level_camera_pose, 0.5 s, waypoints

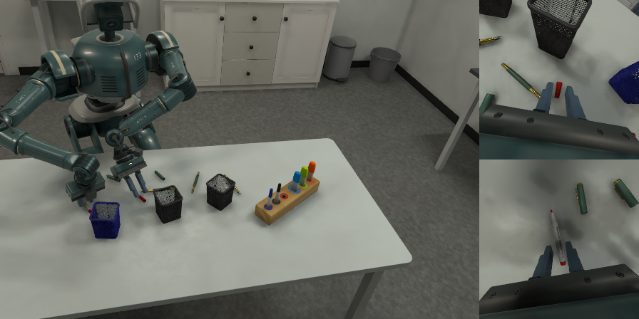R -432 1013 987, -22 95 24, 75 1 66, 25. L -258 1012 1047, 46 77 -45, -70 0 -72, 25. Base. Camera 1045, 6 62 78, 100 -9 0
R392753497478595524575501566025 L435753512546577455430500428025 B500500500

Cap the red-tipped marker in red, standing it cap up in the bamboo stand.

R391758497478595524576501566025 L436758511546577455430500428025
